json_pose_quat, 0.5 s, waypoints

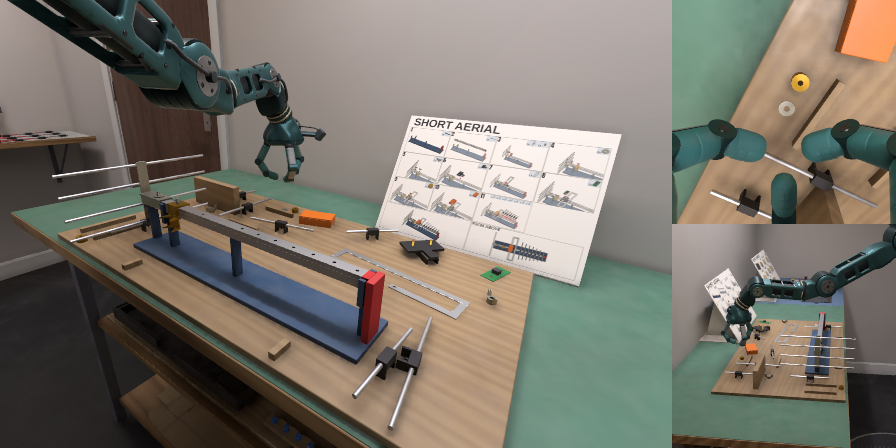R 678 204 92, 0 0 -100, -100 -2 0, 28, tips 0 -22 136, 19 11 136, -19 11 137. Base. Camera 64 -362 315, 78 50 -38, 56 -83 5
{"arm": {"position": [0.678, 0.204, 0.092], "rotation": [0.001, 0.715, -0.699, 0.001], "gripper": 0.028, "thumb": [0.000, -0.022, 0.136], "index": [0.019, 0.011, 0.136], "middle": [-0.019, 0.011, 0.137]}, "base": [0.000, 0.000, 0.000]}

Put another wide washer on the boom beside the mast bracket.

{"arm": {"position": [0.678, 0.202, 0.019], "rotation": [0.001, 0.714, -0.700, 0.001]}}
